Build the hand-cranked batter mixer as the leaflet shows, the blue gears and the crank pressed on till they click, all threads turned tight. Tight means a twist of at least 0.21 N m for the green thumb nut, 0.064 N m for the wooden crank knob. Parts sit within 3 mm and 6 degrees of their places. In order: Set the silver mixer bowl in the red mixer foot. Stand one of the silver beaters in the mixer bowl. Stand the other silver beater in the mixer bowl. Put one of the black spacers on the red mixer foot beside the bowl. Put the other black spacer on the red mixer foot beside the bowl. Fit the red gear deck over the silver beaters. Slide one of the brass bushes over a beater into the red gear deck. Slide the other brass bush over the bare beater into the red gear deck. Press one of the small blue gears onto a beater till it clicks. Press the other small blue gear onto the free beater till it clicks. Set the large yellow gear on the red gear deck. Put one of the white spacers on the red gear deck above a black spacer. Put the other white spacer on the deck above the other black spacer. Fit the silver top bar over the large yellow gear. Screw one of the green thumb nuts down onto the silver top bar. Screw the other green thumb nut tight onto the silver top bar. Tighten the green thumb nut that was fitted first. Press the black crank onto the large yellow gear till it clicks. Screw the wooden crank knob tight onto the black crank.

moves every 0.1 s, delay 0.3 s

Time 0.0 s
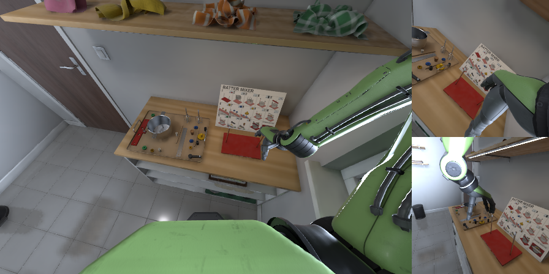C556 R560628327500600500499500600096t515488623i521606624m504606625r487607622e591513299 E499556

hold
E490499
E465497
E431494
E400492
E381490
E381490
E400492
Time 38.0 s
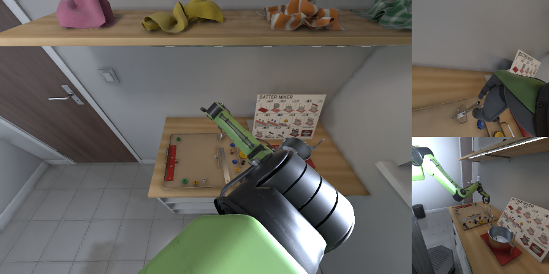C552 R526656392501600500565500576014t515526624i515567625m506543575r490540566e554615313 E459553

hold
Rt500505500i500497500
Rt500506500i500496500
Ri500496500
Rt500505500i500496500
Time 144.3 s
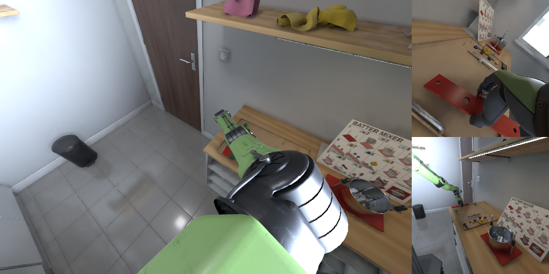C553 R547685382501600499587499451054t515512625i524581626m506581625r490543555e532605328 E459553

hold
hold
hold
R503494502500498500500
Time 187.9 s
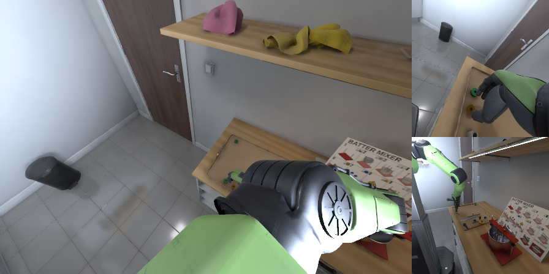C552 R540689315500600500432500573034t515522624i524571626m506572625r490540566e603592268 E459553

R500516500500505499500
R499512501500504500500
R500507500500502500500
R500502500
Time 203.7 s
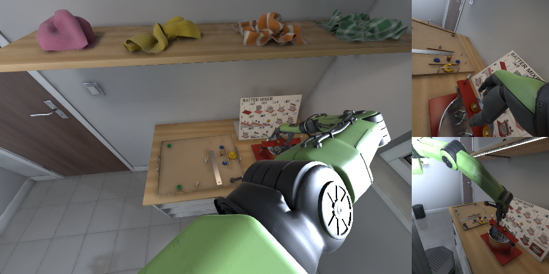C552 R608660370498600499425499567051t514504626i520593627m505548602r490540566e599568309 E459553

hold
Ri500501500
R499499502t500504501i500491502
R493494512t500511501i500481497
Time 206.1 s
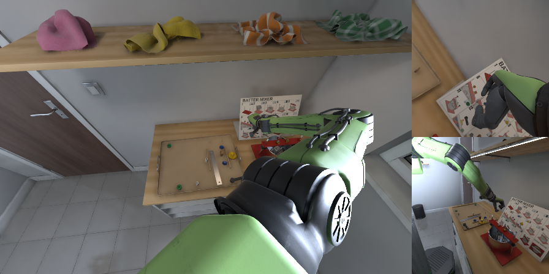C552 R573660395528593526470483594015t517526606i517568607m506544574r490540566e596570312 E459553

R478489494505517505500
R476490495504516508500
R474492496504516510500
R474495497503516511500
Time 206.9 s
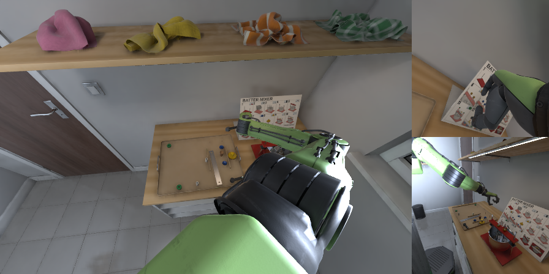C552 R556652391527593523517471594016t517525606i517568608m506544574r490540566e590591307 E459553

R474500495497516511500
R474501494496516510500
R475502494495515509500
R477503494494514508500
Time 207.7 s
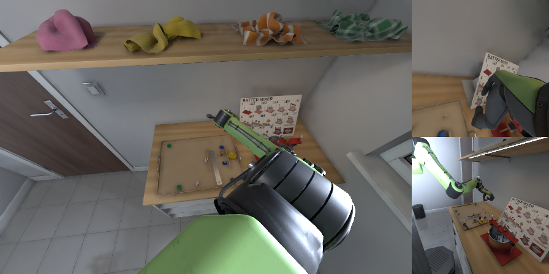C552 R534652387506599509562489578016t517525606i517568608m506544574r490540566e567612308 E459553

R494504495497505502500
R496502497
hold
hold
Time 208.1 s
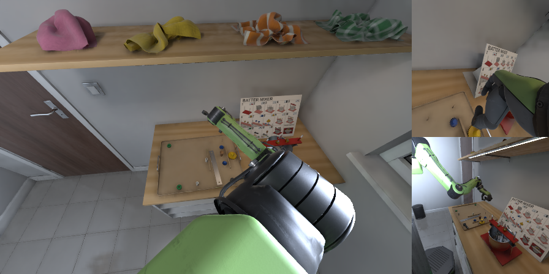C552 R528654384501600502572498569016t517525606i517568608m506544574r490540566e559615310 E459553

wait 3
R500503500e499503500
R500509500e499509500
R500517500e499517500
R500523500e499522500
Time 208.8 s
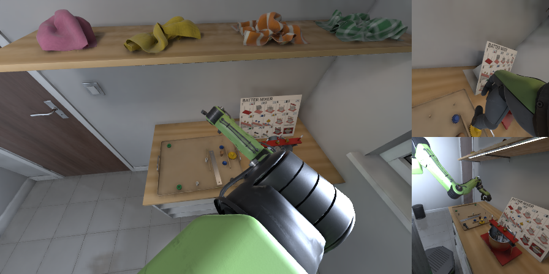C552 R527655383500600500574500567016t517525606i517568608m506544574r490540566e557616310 E459553

R500528500e499525499
R499529500e499525499
R499527500e499524499
R499525500e499524500
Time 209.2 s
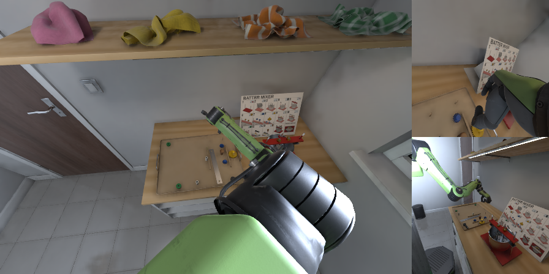C552 R527655383500600500574500567016t517525606i517568608m506544574r490540566e557616310 E459553

R499523500e499523500
R500523500e499524500
R500524500e500524500
R500524499e500524500
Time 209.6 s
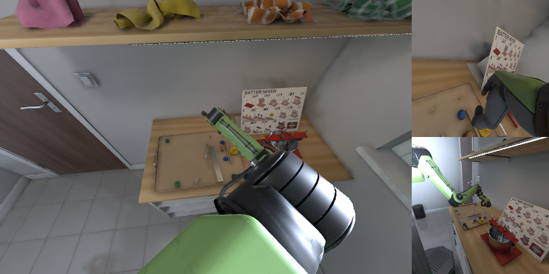C552 R527657383499600500574500568016t517525606i517568608m506544574r490540566e557616309 E459553

R499523499e499524500
R499524500e499524500
R499522500e499523501
R499518500e499522502
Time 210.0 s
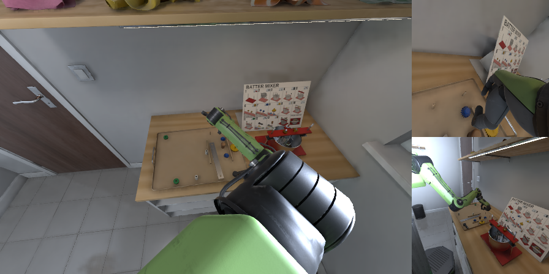C552 R528656383500600500574500568016t517525606i517568608m506544574r490540566e557616309 E459553

R500510500e500514502
hold
hold
hold
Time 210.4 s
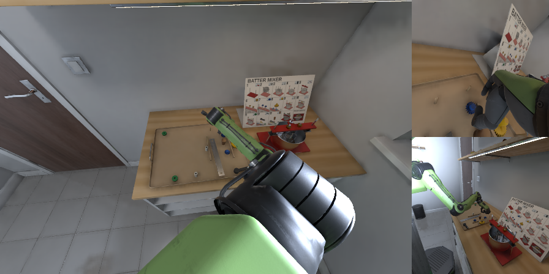C552 R527655383500600500574500567016t517525606i517568608m506544574r490540566e557616309 E459553

hold
hold
R501510500500497500500
R502519499500494500500
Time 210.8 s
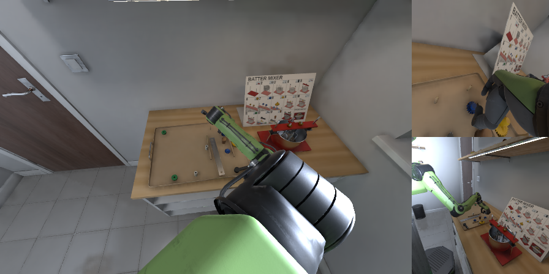C552 R527655383500600500574500567016t517525606i517568608m506544574r490540566e557616310 E459553

R502522499499492500500
R501518500500492500500
R500514500500493500500
R500510500500495500500
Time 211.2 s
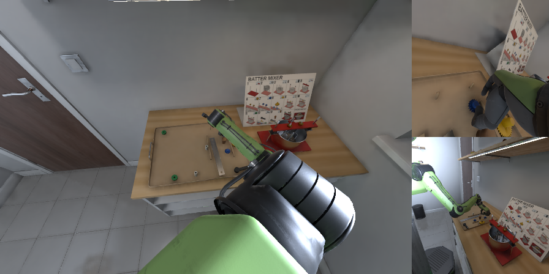C552 R528660383500600500570500571016t517525606i517568608m506544574r490540566e558616308 E459553

R500505500500497500500
hold
hold
Rt500504500i500496500
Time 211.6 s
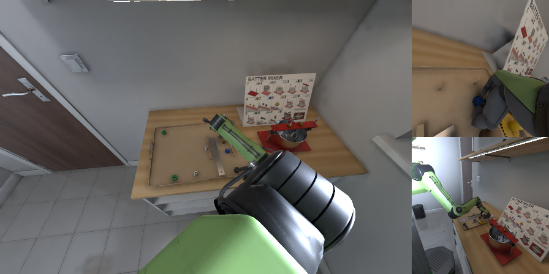C552 R528665383500600499564500577016t517525606i517568608m506544574r490540566e559617306 E459553

Ri501495500
Rt501504500i501495500
Ri501495500
Rt500502500i500495500
Rt500502500i500495500
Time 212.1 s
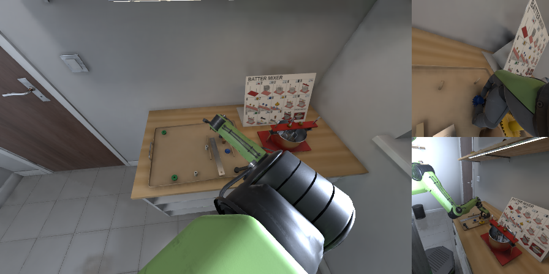C552 R528665383500600500563500577011t517528606i518565608m506544574r490540566e560618305 E459553

Rt500503500i501495500
Ri501495500
Rt500501499i500498499
Rt501505497i501495496m500500497r500501498
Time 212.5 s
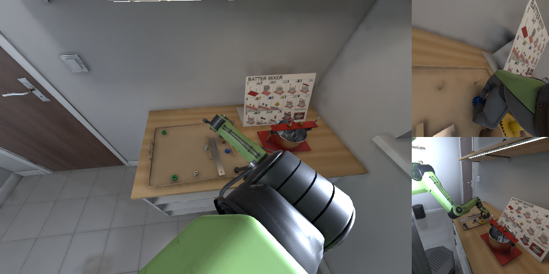C552 R528665383500600500563500577005t518531606i518559608m506544574r490540566e560618306 E459553

Rt501510495i502491494r500500497
Rm500500497r500500497
Rt501511495i502488494m500500497r500500497
Rm500500497r500500497
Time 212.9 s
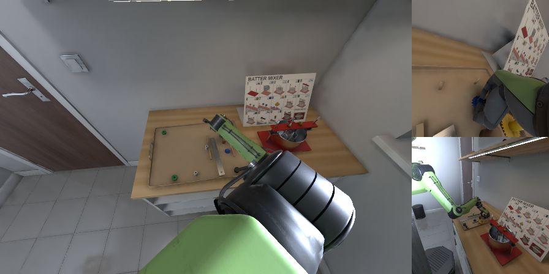C552 R528665383500600500563500577004t518532606i519558608m506544573r490540565e560617306 E459553

Rm500500497
Rm500500497r500501497
hold
R500499500m500500497r500501497
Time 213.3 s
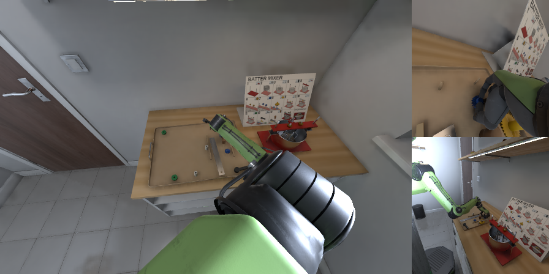C552 R528665383500600500563500577003t518533607i521558608m506544569r490540561e560618306 E459553

R499490501500502500500
R498478503501505499500i500488493m500500497r500501498
R496464508501504498500
R494457513501501497500
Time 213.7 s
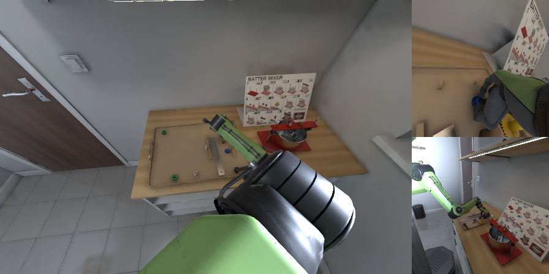C552 R528664383500600500563500577003t518533607i521558609m506544565r490541558e560617306 E459553

R492454518
R492455522501499499500
R491455525
R490457526500498500500
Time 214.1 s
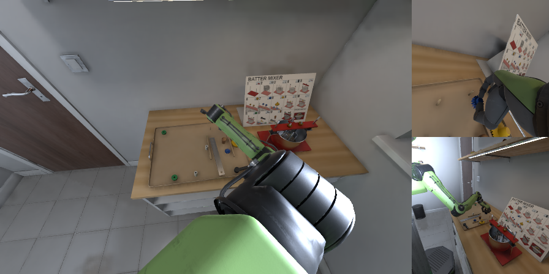C552 R526650387503600501566497575003t517533607i521558609m506544563r490542556e558615311 E459553

R490459526500497501500
R491462525500497501500
R492466523500496501500t503510494m500501500r500501500
R492471520500496501500
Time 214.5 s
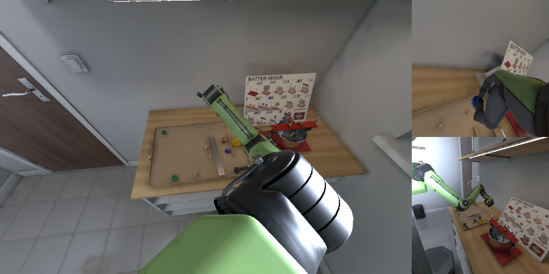C552 R522632397503600502565497576003t517533607i521558609m506544563r490542556e551609321 E459553

R493476517500496501500
R495480515500497501500
R496484512499497501500
R497488508499497500500
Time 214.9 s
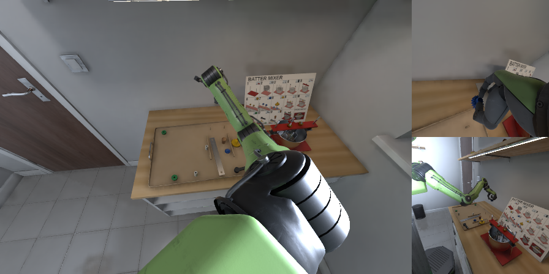C552 R519619406501600501561498579004t519533607i521558609m506545563r490543556e543602329 E459553

R498493504
hold
hold
hold
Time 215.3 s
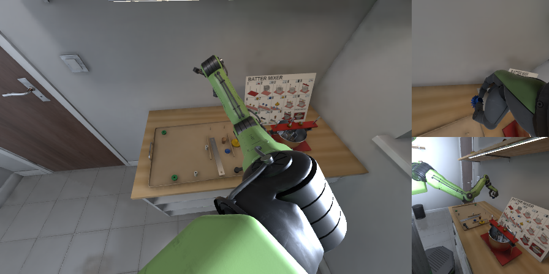C552 R517613411500600500557500582004t519533607i521558609m506545563r490543556e539598334 E459553

B500500497
B500500488
B500500473
R502500500 B500500458
B500500445
